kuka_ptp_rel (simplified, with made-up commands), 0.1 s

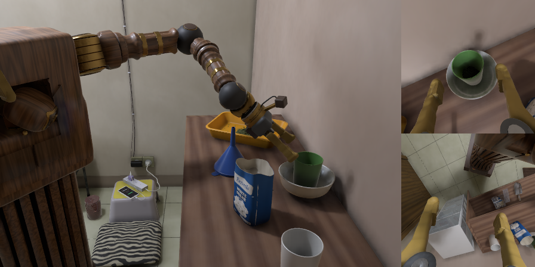R joints 141 41 81 122 134 92 -101, 294 -141 380, 0 -1 -100, 0 100 -1, 100. L joints 105 70 56 105 -146 -54 -92, 567 472 137, 69 34 -64, 44 -90 0, 95. Torso joints 522. Camera 843 -301 539, -54 73 -42, 80 60 0

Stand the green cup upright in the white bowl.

L: PTP_REL {A1 0.82, A2 0.44, A3 -0.05, A4 0.81, A5 0.45, A6 -0.66, A7 -0.45}
